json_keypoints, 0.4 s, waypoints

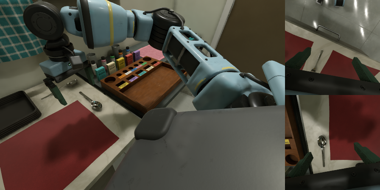R 531 -255 940, 0 0 -100, 0 100 0, 110. L 405 150 941, 0 0 -100, 0 100 0, 110. Base. Head -62 42. Camera 185 -74 1210, 35 -66 -67, -88 -47 0
{"right": {"points": [531.1, -255.4, 1060.2, 531.3, -320.4, 940.2, 531.3, -190.4, 940.2]}, "left": {"points": [405.7, 149.9, 1060.7, 405.4, 214.9, 940.7, 405.6, 84.9, 940.7]}, "base": [0.0, 0.0, 0.000], "head": [-1.083, 0.734]}

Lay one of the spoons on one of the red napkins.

{"right": {"points": [531.2, -255.3, 1060.2, 531.3, -320.3, 940.2, 531.3, -190.3, 940.2]}, "left": {"points": [405.5, 149.9, 1060.8, 405.3, 214.9, 940.8, 405.5, 84.9, 940.8]}, "base": [10.6, -9.3, -0.175]}
